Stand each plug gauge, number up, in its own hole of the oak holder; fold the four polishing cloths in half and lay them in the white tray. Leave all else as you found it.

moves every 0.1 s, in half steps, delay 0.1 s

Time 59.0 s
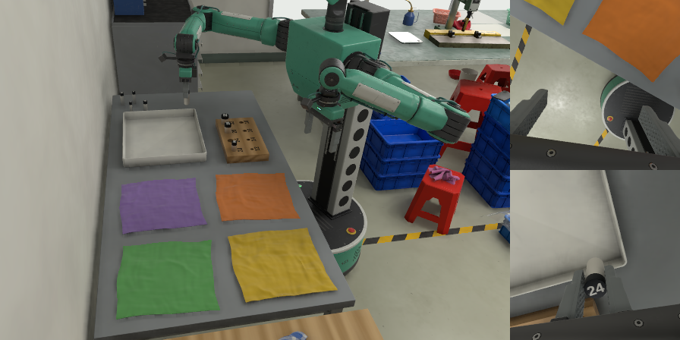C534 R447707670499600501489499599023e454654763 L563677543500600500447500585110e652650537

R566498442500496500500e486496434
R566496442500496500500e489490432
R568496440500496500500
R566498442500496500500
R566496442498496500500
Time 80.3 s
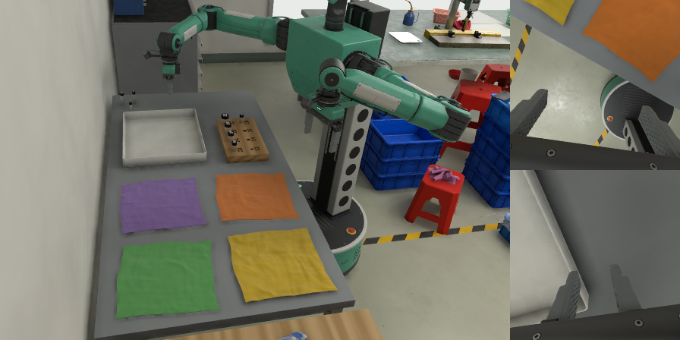C534 R424713693500600500493500600036e460656779 L563677543500600500447500585110e652649537

R413498531500506500497
R413500531500506502500
R415500531500506502500
R415500531
R415502531500504502500
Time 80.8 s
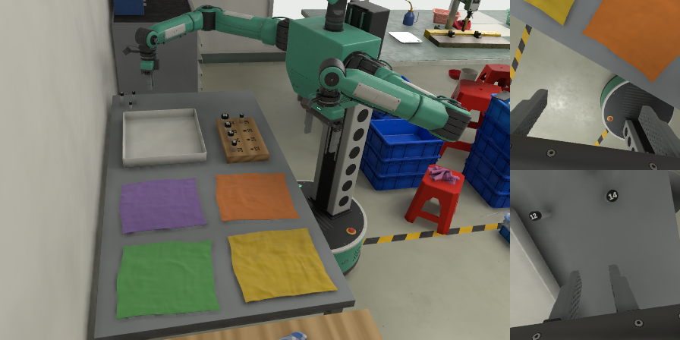C534 R401713701501600500497500600033e459656776 L563677543500600500447500585110e652649537

R422508528
R432514525
R449516520
R468512514
R483506506
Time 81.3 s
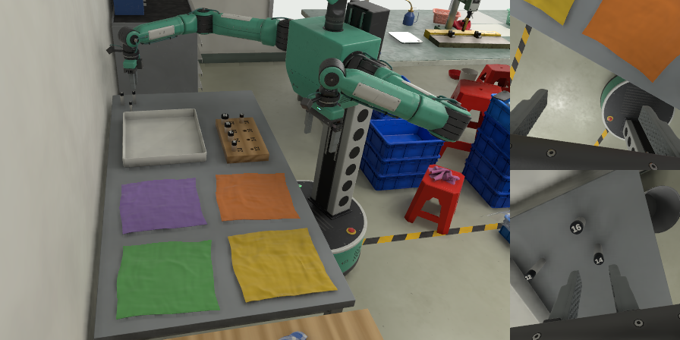C534 R383717708500600500499500600033e456658768 L563677543500600500447500585110e652649537

hold
hold
hold
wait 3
R504498501
hold
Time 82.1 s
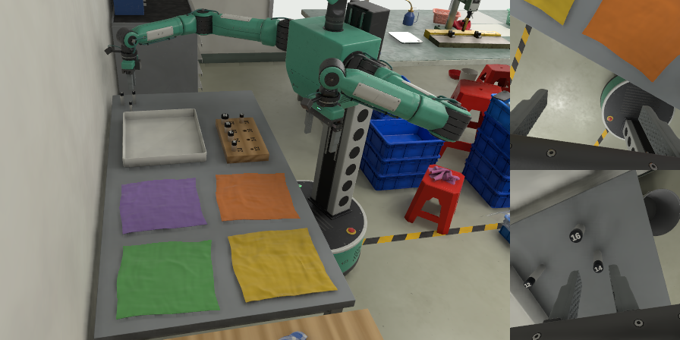C534 R382717708500600500499500600033e455658767 L563677543500600500447500585110e652649537

R502498500
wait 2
R502506502
R501514506
R503528508502502498500
R503536506
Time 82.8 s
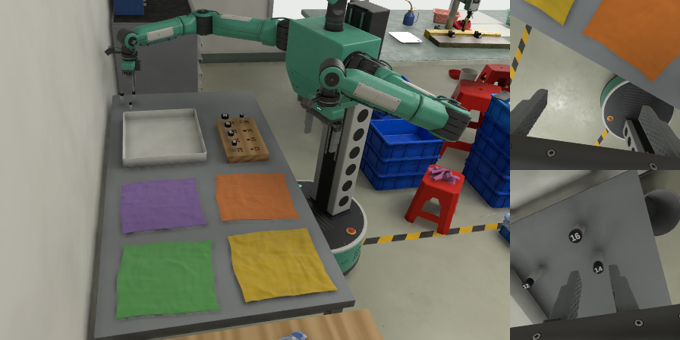C534 R382719709500600500499500600033e455659767 L563677543500600500447500585110e652649537

R501538504500500500500
R500532502
R502522502
R502512500
R502504500
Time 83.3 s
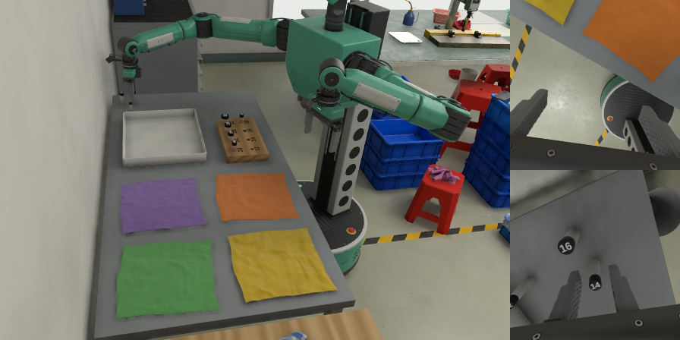C534 R382728709500600500499500600033e455662766 L563677543500600500447500585110e652649537

hold
hold
R502498500500500500494
hold
R502498500500500500494
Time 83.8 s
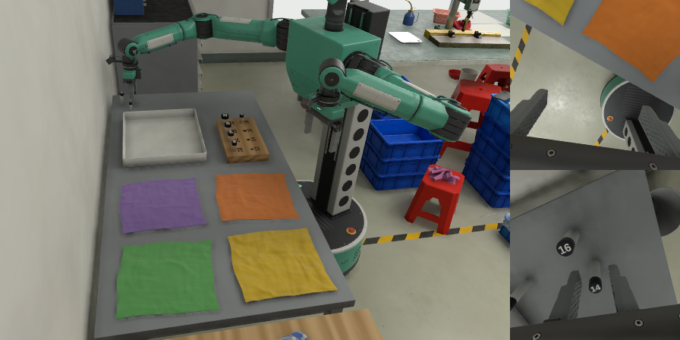C534 R382729709500600500499500600030e455662766 L563677543500600500447500585110e652649537

R502498502500500500494
R502498502500500500494
R502498502500500500494
R502498500500500500494
R502498500500500500495
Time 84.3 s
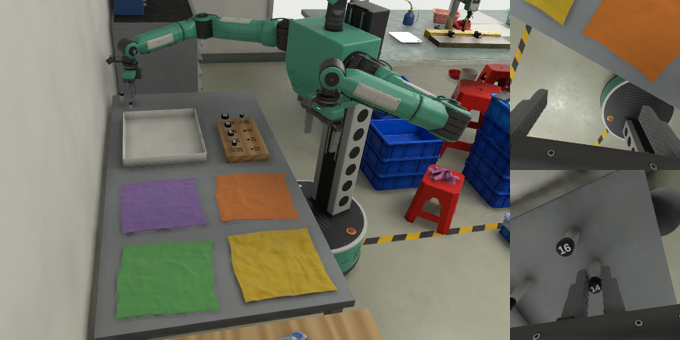C534 R382729710501600501499499600015e455662766 L563677543500600500447500585110e652649537

R502498500500500500496
hold
R502498500500500500496
R502498500500500500504
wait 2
R502480500
R502460500
R502432502e498468500
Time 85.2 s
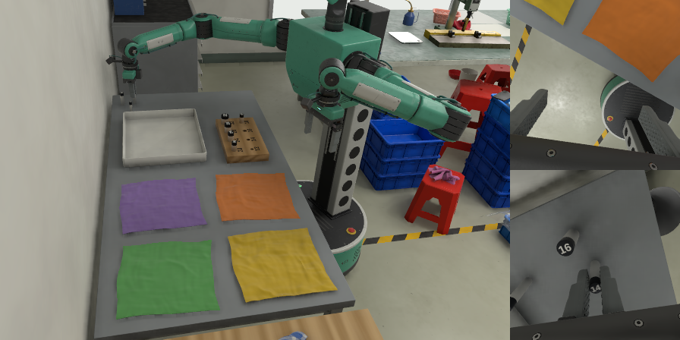C534 R382728709501600501499499600013e455662766 L563677543500600500447500585110e652649537

R506414501
R513410496
R526424487
R550452472
R570478461500498500500
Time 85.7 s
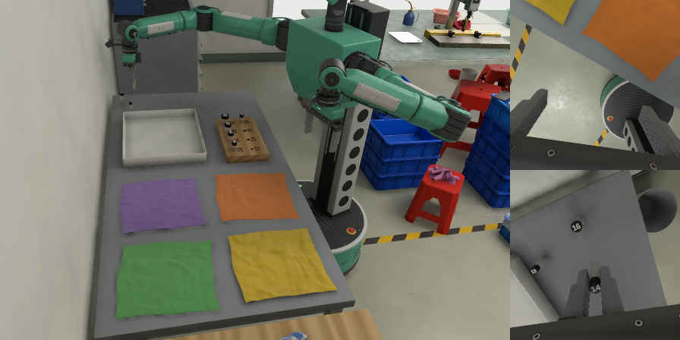C534 R384708708500600501499499600013e456654768 L563677543500600500447500585110e652649537

R581494454500496500500
R581498452498496500500
R583498450498496500500
R583500452500496500500
R581498454500496500500
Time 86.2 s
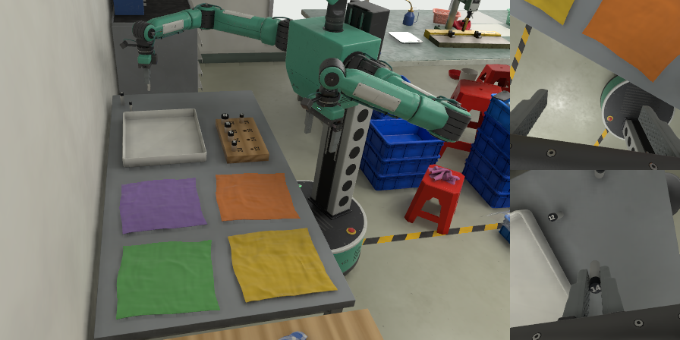C534 R404706696500600500496500600013e457653772 L563677543500600500447500585110e652649537

R581498452498496500500e497492492
R581498452498496500500e496492487
R583498452500496498500
R581500454500496498500
R581500452500496500500
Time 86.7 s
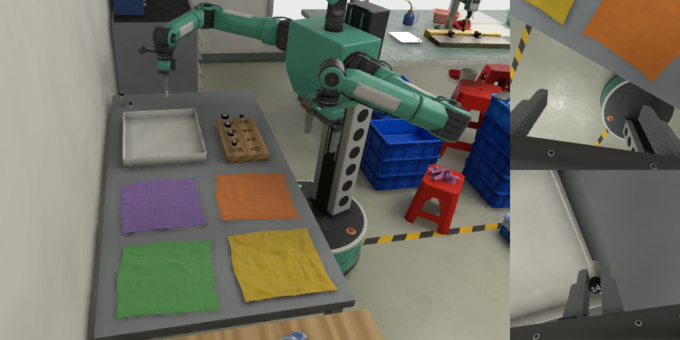C534 R425706683500600500493500600013e457652771 L563677543500600500447500585110e652649537

R581498452498496500500
R581498454498496500500
R581498454500496500500
R581498452500494500500
R579498454e488494452
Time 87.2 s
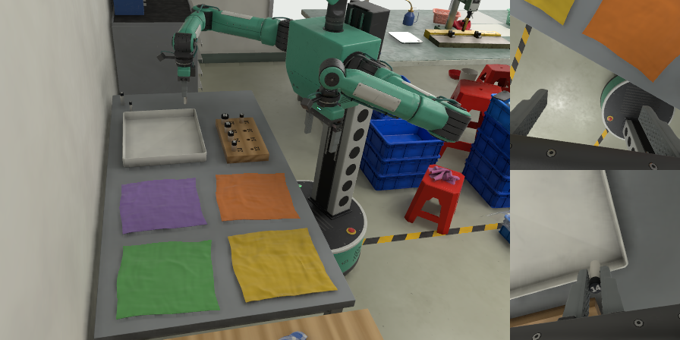C534 R446706670500600500489500599013e454653763 L563677543500600500447500585110e652649537

R581498454498496500500e489492448 Le498504498
R583498454500496500500e489492444
R581500452500496500500
R579498452500496500500
R581498452498496500500
